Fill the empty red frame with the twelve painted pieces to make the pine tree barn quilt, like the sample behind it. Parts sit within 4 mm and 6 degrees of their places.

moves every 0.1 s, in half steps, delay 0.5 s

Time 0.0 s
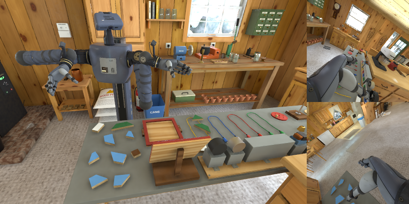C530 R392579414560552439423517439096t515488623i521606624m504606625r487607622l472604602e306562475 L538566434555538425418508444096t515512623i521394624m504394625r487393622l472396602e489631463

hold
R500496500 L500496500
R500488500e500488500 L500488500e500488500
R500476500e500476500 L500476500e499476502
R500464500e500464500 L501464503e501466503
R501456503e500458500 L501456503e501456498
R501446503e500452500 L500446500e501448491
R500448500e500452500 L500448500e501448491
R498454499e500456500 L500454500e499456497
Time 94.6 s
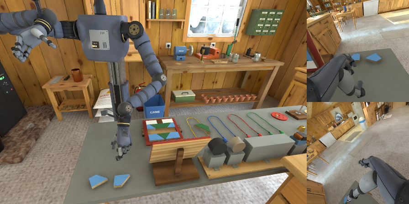C530 R390533396560552439423517439096t515488623i521606624m504606625r487607622l472604602e304515457 L454646366461590481453498588031t516485607i516421608m506456574r490459566l478461560e508590463

L504512498
hold
hold
hold
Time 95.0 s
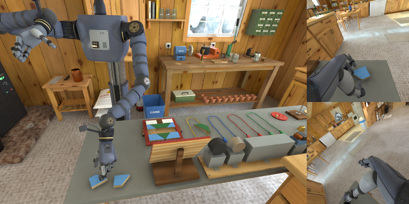C530 R389533395560552439423517439096t515488623i521606624m504606625r487607622l472604602e304515457 L441650345463590476445499583031t516485607i516421608m506456574r490459566l478461560e483587447

hold
hold
hold
hold
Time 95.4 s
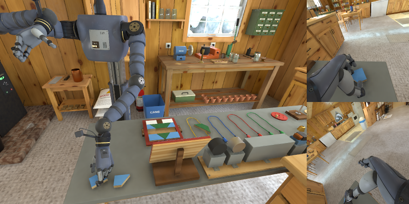C530 R390533396560552439423517439096t515488623i521606624m504606625r487607622l472604602e304515457 L440653343464590475443500582031t516485607i516421608m506456574r490459566l478461560e478586445

hold
L498508499t499502502i499499502
L499516497
L499518497
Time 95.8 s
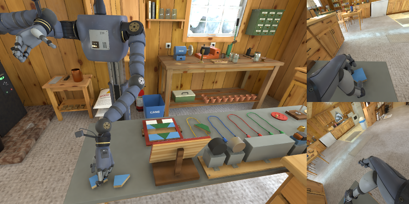C530 R389533396560552439423517439096t515488623i521606624m504606625r487607622l472604602e304515457 L440653343464590474443501582031t516485607i516421608m506456574r490459566l478461560e478586445

L498516499502500501500
hold
L500502500
hold
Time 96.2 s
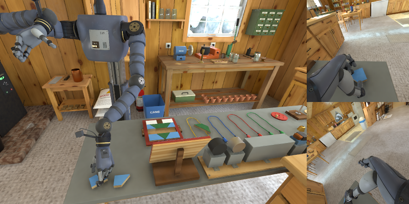C530 R390533396560552439423517439096t515488623i521606624m504606625r487607622l472604602e304515457 L440653343464590474443501582031t516485607i516421608m506456574r490459566l478461560e477586445

hold
Lt501496497i501504497
Li501505498
Lt501496497
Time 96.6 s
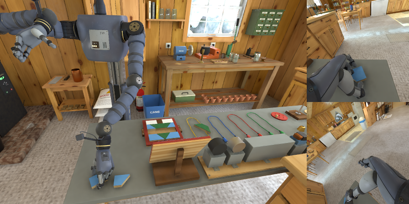C530 R390533396560552439423517439096t515488623i521606624m504606625r487607622l472604602e304515457 L440657343463590475443500582033t515486609i515420610m506456574r490459566l478461560e474585444

Lt501495499i501505500
Lt500498500i500502499
Lt500492499i501508497m500500498r500500498l500500498
Lt501486497i502513495m500500497r500500497
Lt501484495i502515494m500500497l501500497
Lm500500497r500500497
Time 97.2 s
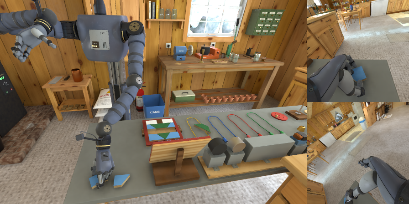C530 R390533396560552439423517438096t515488623i521606624m504606625r487607622l472604602e304515457 L440657342463590475443500582028t516483607i516424608m506456574r490459566l478461560e474585444

L500492500m500500497r500500497l501499498
L502478501t501486495i503514495m500500497l501500498
L506460506t500487496i502513496m500500497r500500497l500500498
L514450519500502500500t500489496i502512496m500500497l500500498e560512518
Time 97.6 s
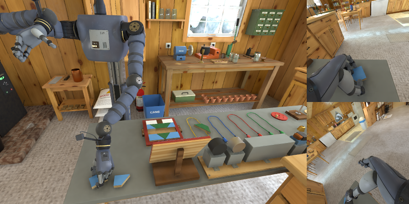C530 R390533396560552439423517438096t515488623i521606624m504606625r487607622l472604602e304515457 L440657342463590475443500582024t516480607i516426607m506456573r490459564l478461558e474585444

L537456546500508500500i501511496m500500497r499500497l500500498e592518539
L560474576500514500500t500491497i501510497m500500497l500499498e617522562
L578490597500516500500i501509497m500500497r500499498l500499498e629514580
L586496606500518500500m500499498
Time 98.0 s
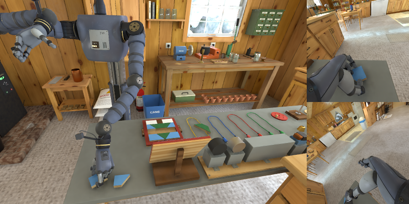C530 R390533395560552439423517439096t515488623i521606624m504606625r487607622l472604602e304515457 L440655342463590475443500582024t517480607i516426608m506456569r490459561l479460555e476585444

L588500610502520501500l500499499
L586500609501520503500r499499499
L586500609499518502500
L588500610500518500500e608434580
